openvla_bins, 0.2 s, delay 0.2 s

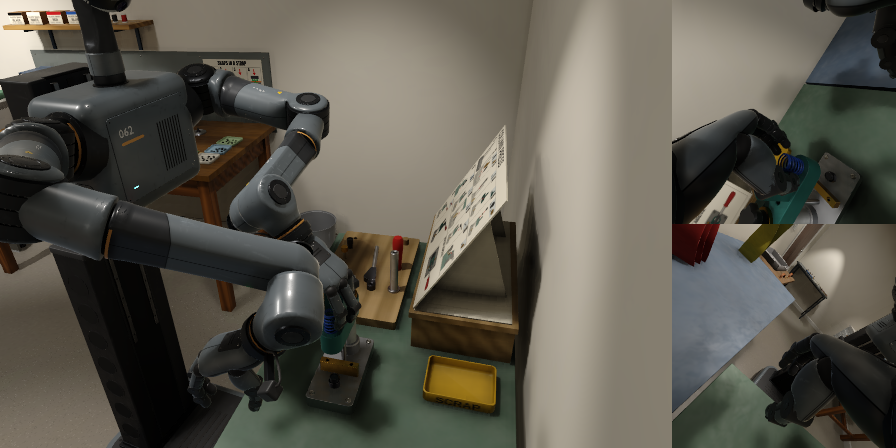R -157 258 727, 0 80 60, -97 -13 18, 56, tips 17 10 123, 27 83 125, 6 83 125, -13 40 67. L -13 154 846, 14 81 57, -79 -26 56, 38, tips 16 -19 123, 26 -74 125, 6 -74 125, -13 -40 66. Base. Camera 742, -4 -87 -48

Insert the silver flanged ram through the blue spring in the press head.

128 128 128 128 128 128 149 128 128 128 128 128 128 128 128 128 128 128 128 131 109 125 127 119 123 88 129 125 128 128 129 128 128 130 128 128 128 128 128 128 128
